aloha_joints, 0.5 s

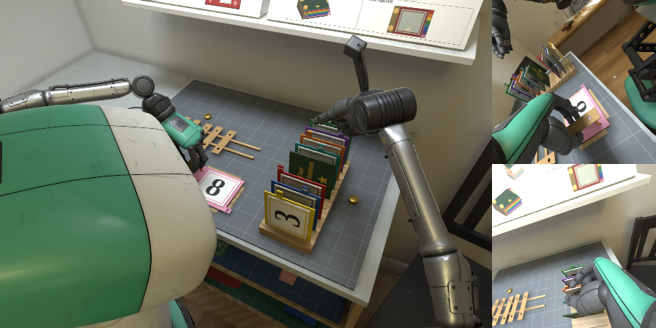R joints 99 20 -61 88 -104 69 -96, 572 117 245, -20 73 -65, 97 5 -24, 4, tips 15 33 125, 16 61 125, 6 44 74, -10 40 66, -22 39 59. L joints 74 116 -64 127 133 -61 -64, 346 346 74, 0 -1 -100, -41 91 -1, 20, tips 15 -30 124, 24 -64 125, 6 -64 125, -10 -43 56, -22 -42 51. Torso joints 160. Base. Camera 142 -237 667, 38 59 -71, 81 -59 -6
[1.292, 2.025, -1.117, 2.215, 2.323, -1.072, -1.119, 0.20, 0.015, -0.030, 0.124, 0.024, -0.064, 0.125, 0.006, -0.064, 0.125, -0.010, -0.043, 0.056, -0.022, -0.042, 0.051, 1.732, 0.352, -1.073, 1.544, -1.809, 1.206, -1.668, 0.04, 0.015, 0.033, 0.125, 0.016, 0.061, 0.125, 0.006, 0.044, 0.074, -0.010, 0.040, 0.066, -0.022, 0.039, 0.059, 0.160, 0.000, 0.000, 0.000]

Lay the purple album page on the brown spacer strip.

[1.292, 2.025, -1.117, 2.214, 2.324, -1.073, -1.119, 0.05, 0.015, -0.040, 0.121, 0.023, -0.060, 0.124, 0.006, -0.059, 0.123, -0.010, -0.043, 0.056, -0.021, -0.041, 0.052, 1.647, 0.292, -1.021, 1.185, -1.627, 1.083, -2.439, 0.04, 0.015, 0.033, 0.125, 0.016, 0.061, 0.125, 0.006, 0.044, 0.075, -0.010, 0.041, 0.066, -0.021, 0.039, 0.059, 0.160, 0.000, 0.000, 0.000]
